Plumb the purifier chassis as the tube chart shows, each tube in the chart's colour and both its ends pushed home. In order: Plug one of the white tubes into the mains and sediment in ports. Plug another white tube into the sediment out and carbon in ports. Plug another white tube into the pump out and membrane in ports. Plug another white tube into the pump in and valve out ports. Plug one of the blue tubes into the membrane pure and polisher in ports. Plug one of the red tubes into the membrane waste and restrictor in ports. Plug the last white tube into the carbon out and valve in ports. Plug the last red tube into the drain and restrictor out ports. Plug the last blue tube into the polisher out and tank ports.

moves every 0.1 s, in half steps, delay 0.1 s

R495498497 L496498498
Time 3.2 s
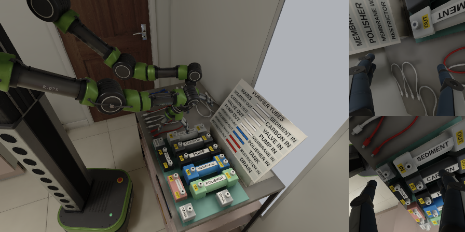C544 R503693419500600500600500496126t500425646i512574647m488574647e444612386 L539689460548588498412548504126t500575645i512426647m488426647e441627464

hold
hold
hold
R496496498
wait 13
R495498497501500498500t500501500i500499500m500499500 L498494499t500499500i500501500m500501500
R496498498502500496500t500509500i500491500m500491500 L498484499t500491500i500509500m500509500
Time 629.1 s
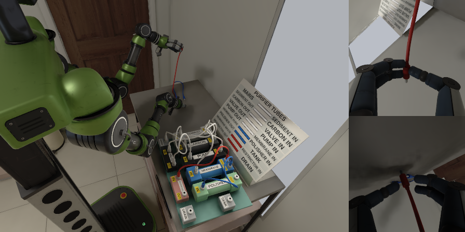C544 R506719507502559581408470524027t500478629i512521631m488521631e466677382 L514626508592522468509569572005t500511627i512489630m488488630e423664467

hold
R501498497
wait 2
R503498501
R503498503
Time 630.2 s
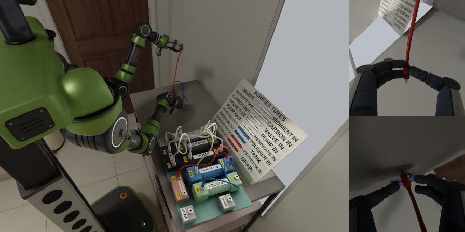C544 R507719508502559581408470524027t500478629i512521631m488521631e467676384 L514626508592522468509569572005t500511627i512489630m488488630e423664467

R499500496t500505500i500495500m500495500
Ri500495500m500495500
Rt500505500i500495500m500495500
Rt500505500i500495500m500495500
Rt500505500i500495500m500495500
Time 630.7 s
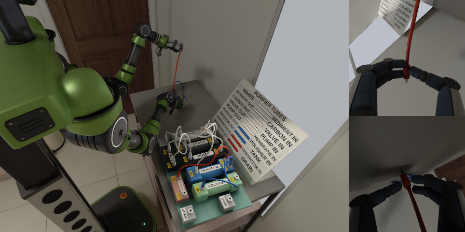C544 R507719508502559581408470524014t500484629i512515631m488515631e467676384 L514626508592522468509569572005t500511627i512489630m488488630e423664467

Rt500505500i500495500m500495500
Rt500499500i500499500m500495500
Rt500499500i500500499m500495500
Rm500495500
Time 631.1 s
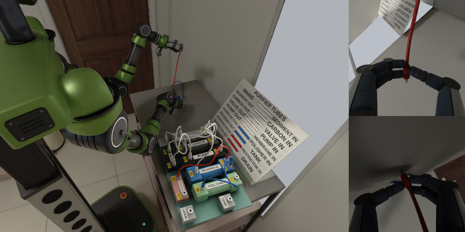C544 R507719508502559581408470524008t500486630i512513631m488509631e467676384 L514626508592522468509569572005t500511627i512489630m488488630e423664467

Rt500503499i500497499m500499499
Rt500509495i500493497m500496497
Rt500514490i500489494m500492494
Rt500514490i500487493m500491494
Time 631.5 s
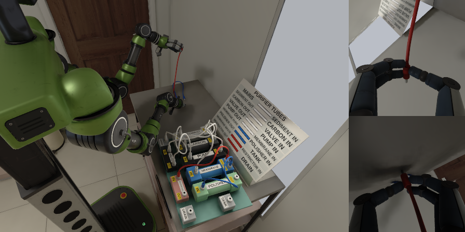C544 R507719508502559581408470524004t500488629i512512631m488506630e467676384 L514626508592522468509569572005t500511627i512489630m488488630e423664467

Rt500512492i500486493m500493496
Rt500511493i500485492
hold
hold
